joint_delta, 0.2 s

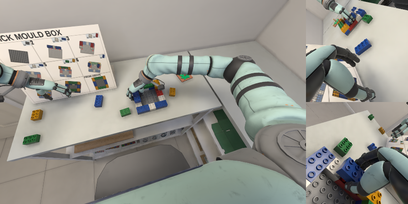R joints 70 47 -70 101 110 -58 -19, 444 -36 42, -1 1 -100, -5 100 1, 26, tips 12 21 104, 20 59 105, 5 59 105. L joints 60 73 -56 85 144 -79 -51, 503 301 86, 0 0 -100, -4 100 0, 62, tips 13 -2 104, 20 -77 105, 6 -77 105. Torso joints 224. Base. Head -15 53. Camera 140 -19 529, 46 -16 -87, -26 -96 4

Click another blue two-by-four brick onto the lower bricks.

R494499502499498505493485t503529489i498485496m500485495 L500500500500500500500501t500500500i500500500m500500500 B500500500
